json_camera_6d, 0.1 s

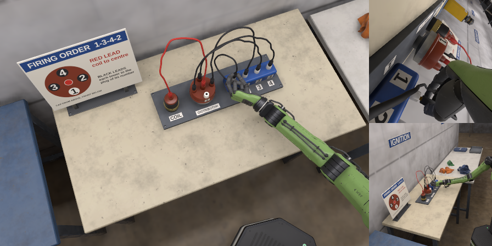R 201 -183 1260, -20 -93 31, -98 17 -14, 9, tips 12 35 124, 22 59 125, 3 60 124, -10 43 56. Base. Camera 1242, 0 -32 -95
{"arm": {"position": [0.201, -0.183, 1.260], "rotation": [-0.074, 0.329, 0.941, -0.976, 0.170, -0.136], "gripper": 0.009, "thumb": [0.012, 0.035, 0.124], "index": [0.022, 0.059, 0.125], "middle": [0.003, 0.060, 0.124], "ring": [-0.010, 0.043, 0.056]}, "base": [0.000, 0.000, 0.000]}

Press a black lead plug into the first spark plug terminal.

{"arm": {"position": [0.202, -0.180, 1.274], "rotation": [-0.073, 0.334, 0.940, -0.977, 0.165, -0.134], "gripper": 0.000, "thumb": [0.022, 0.073, 0.104], "index": [0.020, 0.038, 0.116], "middle": [0.005, 0.041, 0.115], "ring": [-0.010, 0.042, 0.056]}, "base": [0.000, 0.000, 0.000]}
